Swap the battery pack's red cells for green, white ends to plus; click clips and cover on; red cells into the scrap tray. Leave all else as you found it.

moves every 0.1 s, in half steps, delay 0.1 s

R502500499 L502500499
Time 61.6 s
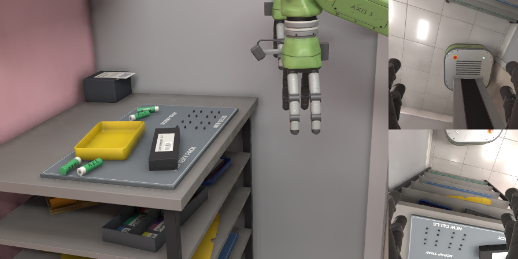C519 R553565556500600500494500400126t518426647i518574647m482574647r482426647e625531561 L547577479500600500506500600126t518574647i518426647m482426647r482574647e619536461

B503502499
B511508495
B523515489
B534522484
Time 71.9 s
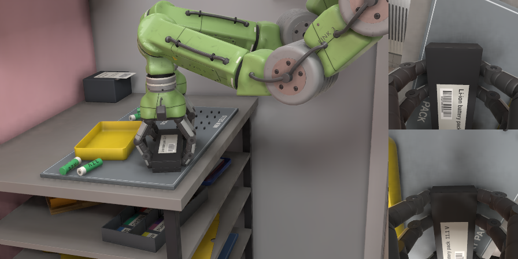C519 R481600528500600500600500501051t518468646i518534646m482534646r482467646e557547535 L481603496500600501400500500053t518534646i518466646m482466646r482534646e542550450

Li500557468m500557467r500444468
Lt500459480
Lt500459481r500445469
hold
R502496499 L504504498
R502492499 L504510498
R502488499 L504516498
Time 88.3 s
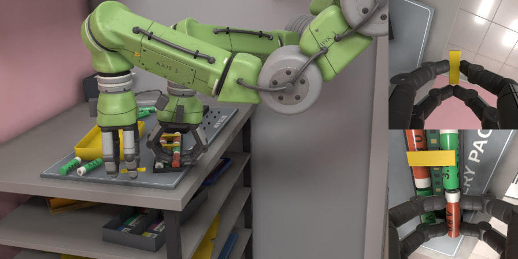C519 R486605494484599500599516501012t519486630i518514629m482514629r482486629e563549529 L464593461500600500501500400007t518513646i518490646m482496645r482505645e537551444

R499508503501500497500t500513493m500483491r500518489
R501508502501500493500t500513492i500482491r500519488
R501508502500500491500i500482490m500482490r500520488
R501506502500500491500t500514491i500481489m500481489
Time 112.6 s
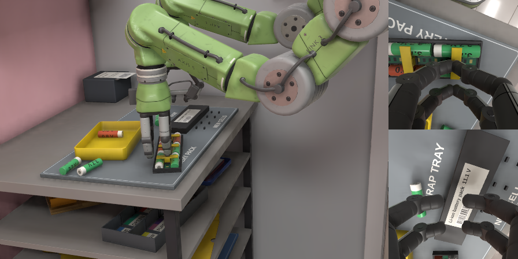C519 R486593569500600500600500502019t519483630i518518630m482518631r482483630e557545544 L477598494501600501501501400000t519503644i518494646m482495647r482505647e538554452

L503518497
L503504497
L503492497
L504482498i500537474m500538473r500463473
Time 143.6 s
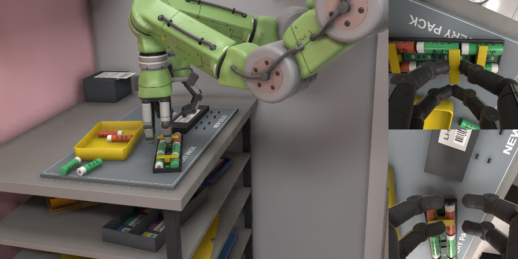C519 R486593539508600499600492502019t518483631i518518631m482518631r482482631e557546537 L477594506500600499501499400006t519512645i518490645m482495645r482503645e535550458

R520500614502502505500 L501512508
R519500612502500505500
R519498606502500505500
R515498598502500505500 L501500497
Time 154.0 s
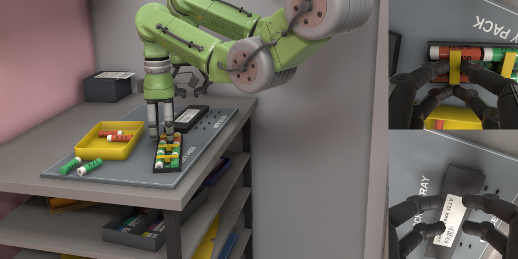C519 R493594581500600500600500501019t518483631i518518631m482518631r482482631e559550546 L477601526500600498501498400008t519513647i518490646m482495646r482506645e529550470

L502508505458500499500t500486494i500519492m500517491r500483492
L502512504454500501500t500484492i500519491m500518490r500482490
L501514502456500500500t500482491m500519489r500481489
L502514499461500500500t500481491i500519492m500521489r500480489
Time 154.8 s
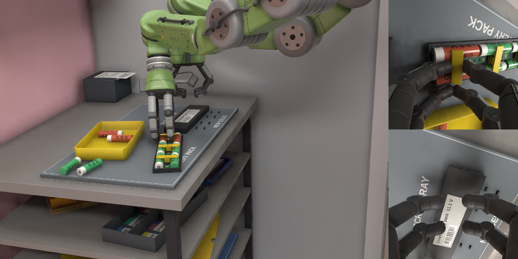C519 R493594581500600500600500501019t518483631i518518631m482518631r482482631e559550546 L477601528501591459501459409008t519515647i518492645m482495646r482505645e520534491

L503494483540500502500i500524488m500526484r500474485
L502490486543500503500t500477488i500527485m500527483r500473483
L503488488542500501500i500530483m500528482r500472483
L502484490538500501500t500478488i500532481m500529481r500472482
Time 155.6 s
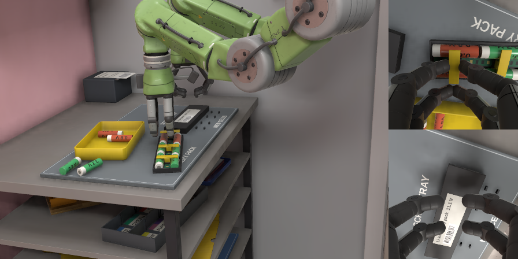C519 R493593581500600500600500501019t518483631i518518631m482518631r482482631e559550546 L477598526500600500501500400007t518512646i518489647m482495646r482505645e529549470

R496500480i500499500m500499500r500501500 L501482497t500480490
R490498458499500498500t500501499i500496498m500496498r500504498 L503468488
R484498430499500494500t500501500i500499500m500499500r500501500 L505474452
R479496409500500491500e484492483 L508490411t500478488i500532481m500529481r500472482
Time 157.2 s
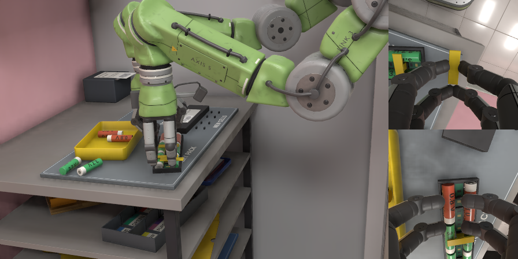C519 R478599525517598500598483501017t518484631i518517631m482517631r482483631e544543533 L481594472500600501501501400006t518512646i518490646m482496645r482505645e549554443

R503498501 Lt501481491i500529484m500526484r500475485
hold
L504498498
hold
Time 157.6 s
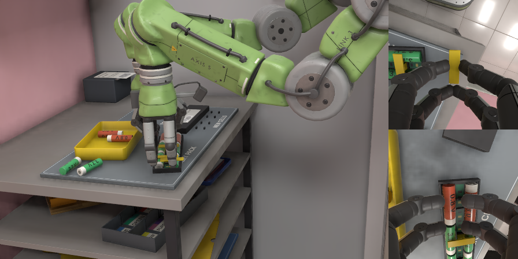C519 R478599525517599500599483501017t518484631i518517631m482517631r482483631e544544533 L481594472500600500501500400007t519512646i518490647m482495646r482505645e549554443

hold
R503500501
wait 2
R503498501
hold
R500502500
R498512496
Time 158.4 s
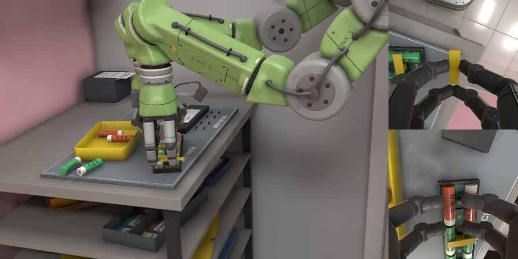C519 R478599526517599500599483501017t518484631i518517631m482517631r482483631e544544533 L481594472500600500501500400007t519512646i518490647m482495646r482505645e549554443

R498520496
R499524498
R502524499
R503522501
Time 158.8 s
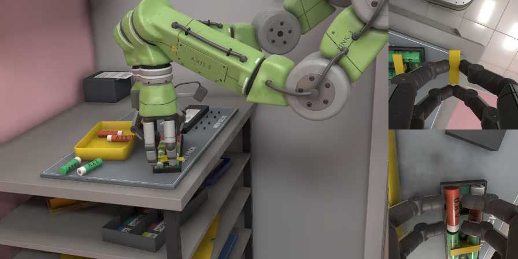C519 R478604525517598500598483501017t518484631i518517631m482517631r482483631e544545533 L481594472500600500501500400007t519512646i518490647m482495646r482505645e549554443

R503518501t500505500i500495500m500495500r500505500
hold
Ri500499500m500499500
Rt500500499i500495497m500495497r500502499
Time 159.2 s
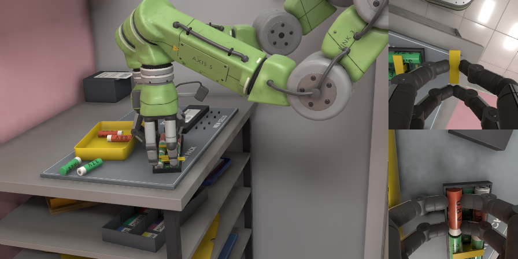C519 R477605525515599500599485501012t518488629i518515631m482515631r482487629e544546533 L482593472500600500501500400007t519512646i518490647m482495646r482505645e549554443

Rm500494497r500502499
Rt500499500m500494497
Ri500494497m500494497
R504510500501500502500t500501500i500494497m500494497r500503499
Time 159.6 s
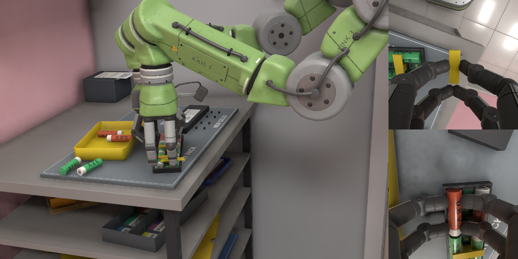C519 R477605525516599500599484501012t518488628i518515630m482515630r482487628e544546533 L482593472500600500501500400007t519512646i518490647m482495646r482505645e549554443

R504510500500500504500
R504510500500500504500t500502499i500492496m500492496r500505498
R504508500499500507500t500503499m500491496r500506498
R504508500500500509500i500491496r500507497
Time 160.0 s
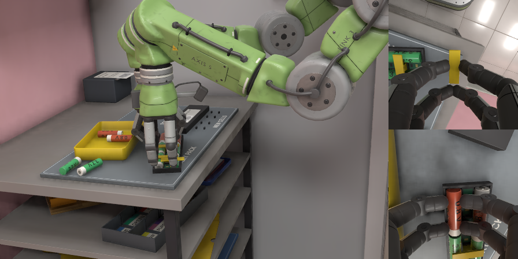C519 R477605525512599500599488501011t518487629i518515630m482515630r482487629e546547533 L482593472500600500501500400007t519512646i518490647m482495646r482505645e549554443

R503508501500500509500t500504498i500490496m500490496r500508496
R503508501500500509500t500505497m500490495r500509495
R503508501500500509500t500506497i500489495m500489495r500510494
R503508501500500511500t500506496m500488494r500511493
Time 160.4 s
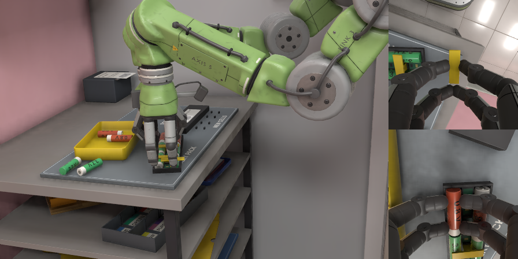C519 R477605525507600500600493501011t518487629i518515630m482514630r482487629e548548534 L482593472500600500501500400007t519512646i518490647m482495646r482505645e549554443

R503508501500500511500t500507496i500488494r500512493
R503508501500500509500t500507495i500487493m500487493r500513492 Lt499481490i501529483
R503508501499500507500t500504498i500493497m500493497r500507496
Rt500500501i500499500m500499500r500500501
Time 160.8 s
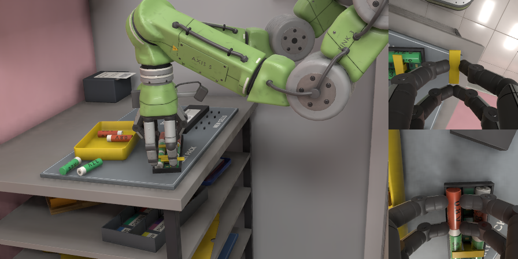C519 R477604525503600500600497501011t518487629i518515630m482515630r482487629e551549534 L482593472500600500501500400007t518512646i518490646m482495646r482505645e549554443

R503512501501500493500t500499500i500501500m500501500r500499500
R504516500500500476500
R506514499500500471500t500506498i500492497m500491497r500509496
Rt500508497i500488495m500488495r500512494
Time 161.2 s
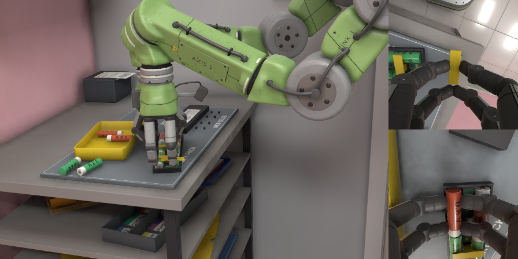C519 R477605525513599500599487501012t518487629i518515629m482515629r482487629e547548533 L482593472500600500501500400007t518513646i518490646m482495646r482505645e549554443

Rr500511496
R509508500499500503500i500486493m500486493r500511495
R507506501498500505500t500507496i500485492m500485492r500512494
R507506501501500506500t500508496r500513493
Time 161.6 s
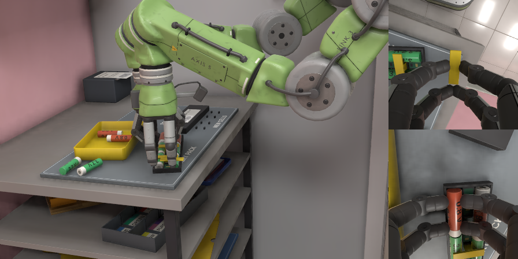C519 R477605525514599500599486501011t518488629i518515630m482515630r482488629e545547533 L481593472500600500501500400007t518513646i518490646m482495646r482505645e549554443

R504506500501500506500i500484491m500484491r500514492
R504506500499500507500t500509495r500515492
R504504500499500507500t500510494i500483490m500483490r500516491
R504504500501500506500t500511494m500482489r500517490
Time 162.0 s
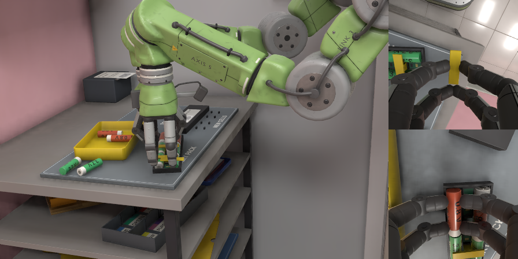C519 R477605525509600500600491501011t518488630i518515630m482515630r482487630e547548533 L482593472500600500501500400007t518513646i518490646m482495646r482505645e549554443

R503504501501500508500t500511493i500482489
R504504500500500509500t500512492i500481488m500481488r500518488
R504504500500500509500m500480488r500519488
R503504501500500509500t500513492i500480487m500480487
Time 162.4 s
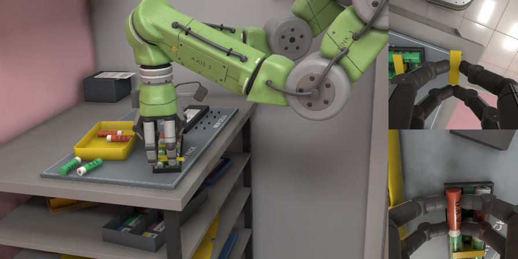C519 R477604525504600500600496501011t518488630i518515630m482515630r482487630e550549534 L481593472500600500501500400007t518513646i518490646m482495646r482505645e549554443

R504498500i500479487m500479487r500520487
R507490501500500504500t500513491i500479486m500479486
R509476500
R509460500i500480487m500480487
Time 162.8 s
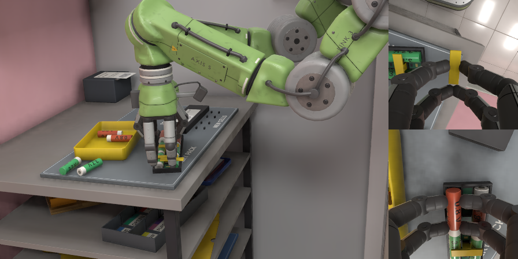C519 R477602525501600500600499501011t518487630i518514630m482515630r482487630e553549534 L481594472500600500501500400007t518513646i518490646m482495646r482505645e549554443

R517462499
R528478499t501513492r500519488
R529494500500500500500
R515498500
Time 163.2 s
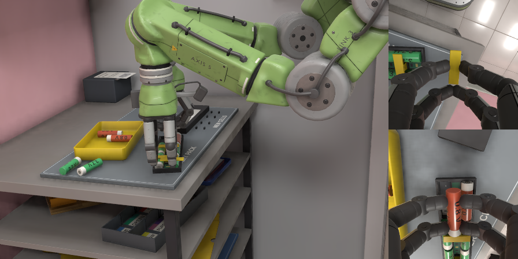C519 R481597525500600500600500501011t518488630i518514630m482514630r482487630e556548534 L481593472500600500501500400007t518513646i518490646m482495646r482505645e549554443

Rt500512492i500481488m500481488
Rr500518488
hold
Ri500482489m500482489r500518489
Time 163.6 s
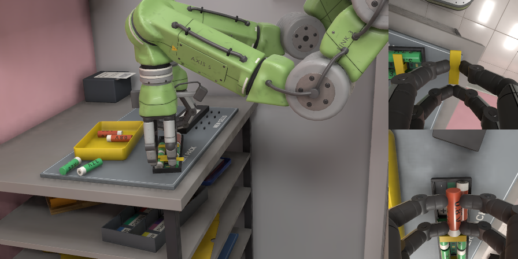C519 R482597525500600500600500501011t519488630i518514630m482514630r482487630e557549534 L481594472500600500501500400007t518513646i518490646m482495646r482505645e549554443

hold
R500494500501506502500
R493488499503516501500
R478490499504530500500
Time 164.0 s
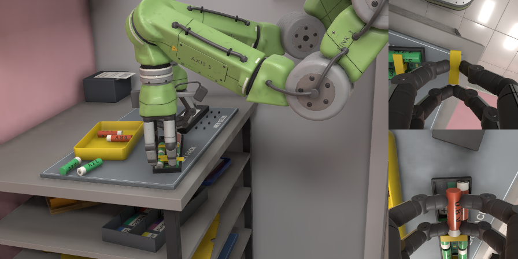C519 R482596525500600500600500497011t519488630i518514630m482514630r482487630e557548534 L481593472500600500501500400007t518513646i518490646m482495646r482505645e549554443

R462496499509546500500
R454498501510556502500
R452498500510560502500
R452498500511562504500
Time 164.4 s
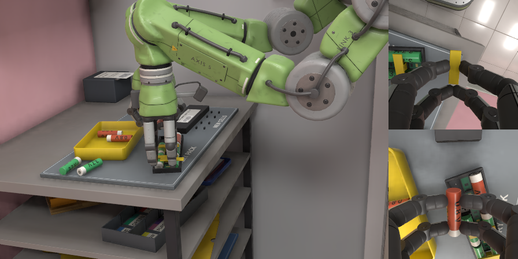C519 R474596525501600506593501464011t519488630i518514630m482514630r482487630e550545533 L481594472500600500501500400007t518513646i518490646m482495646r482505645e549554443

R451498498511562506500
R453498499511562506500 Lt501480490i499529483
R453498499510562509500e449484488 Li499529483
R452496500511562510500e473496493 Li499529483e502490499
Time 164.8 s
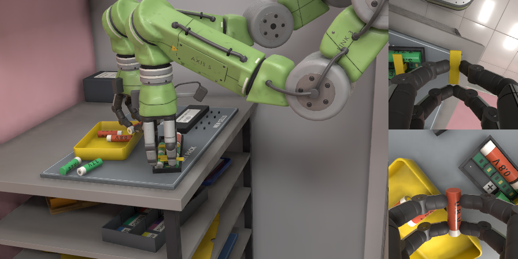C519 R462596525502599514563510423011t519488630i518514630m482514630r482487630e536540530 L481593472500600500501500400007t519513646i518490646m482495646r482505645e549554443

R452498500511562510500e448478486 Li499529483e502490499
R447498499511562510500 Li499529483
R446504498512560512500 Li499529483
R452510500513558514500 Li499529483
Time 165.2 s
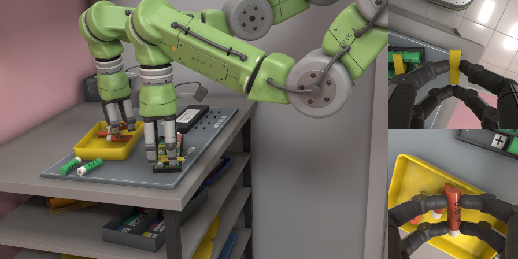C519 R452596525503598521528519406011t519488630i518514630m482514630r482487630e527536527 L481594472500600500501500400007t519513646i518490646m482495646r482505645e549553443

R461516500511554515500
R474520501508544512500
R487520499504530509500
R494518501502514505500
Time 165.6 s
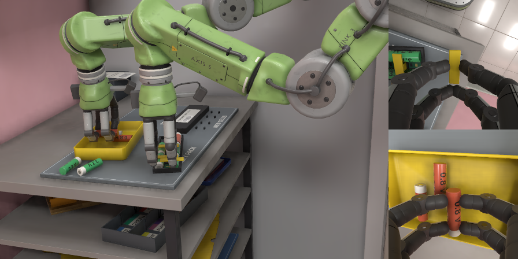C519 R444600525504596527490527404011t519488630i518514630m482514630r482487630e516529524 L481594472500600500501500400007t519513646i518490646m482495646r482505645e549553443

R498516501
R500514500
R500514500t500509494i500486492m500486492r500514492
R503510501t500503498i500495498m500495498r500505498
